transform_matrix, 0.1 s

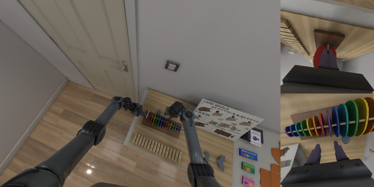R 436 -197 154, 0 0 -100, 23 97 0, 44. L 421 6 112, -16 -62 -77, 97 -25 0, 4. Base. Camera 218 8 1041, 39 5 -92, 13 -99 0
right matrix: -0.973 0.232 0.004 0.436 0.232 0.973 0.004 -0.197 -0.003 0.004 -1.000 0.154; gripper: 0.044
left matrix: 0.188 0.969 -0.157 0.421 0.748 -0.245 -0.616 0.006 -0.636 -0.002 -0.772 0.112; gripper: 0.004
base: 0.000 0.000 0.000

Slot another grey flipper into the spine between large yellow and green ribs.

right matrix: -0.973 0.232 -0.001 0.406 0.232 0.973 0.002 -0.240 0.002 0.002 -1.000 0.161; gripper: 0.050
left matrix: 0.190 0.968 -0.163 0.420 0.748 -0.250 -0.615 0.006 -0.636 -0.005 -0.772 0.112; gripper: 0.000
